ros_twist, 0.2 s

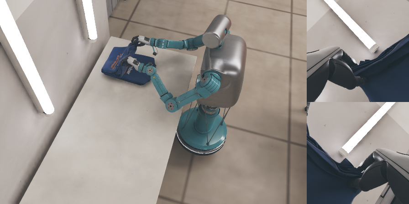R 685 -104 198, 79 8 -61, 61 6 79, 3, tips 15 32 126, 21 50 126, 2 50 125. L 692 97 195, 79 -9 -61, -61 6 -79, 2, tips 15 -33 125, 21 -51 126, 3 -49 126. Base. Camera 178 1380 1726, 12 -55 -83, -96 -27 4

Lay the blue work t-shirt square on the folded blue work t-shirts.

right_twist: {linear: {x: -0.055, y: -0.001, z: -0.048}, angular: {x: 0.01, y: 0.05, z: 0.00}}
right_gripper: {position: 0.000}
right_thumb: {thumb_x: 0.000, thumb_y: 0.000, thumb_z: 0.000}
right_index: {index_x: 0.000, index_y: 0.000, index_z: 0.000}
right_middle: {middle_x: 0.000, middle_y: 0.000, middle_z: 0.000}
left_twist: {linear: {x: -0.050, y: -0.002, z: -0.048}, angular: {x: 0.02, y: 0.06, z: 0.00}}
left_gripper: {position: 0.000}
left_thumb: {thumb_x: 0.000, thumb_y: 0.000, thumb_z: 0.000}
left_index: {index_x: 0.000, index_y: 0.000, index_z: 0.000}
left_middle: {middle_x: 0.000, middle_y: 0.000, middle_z: 0.000}
cmd_vel: {linear: {x: 0.000, y: 0.000}, angular: {z: 0.00}}
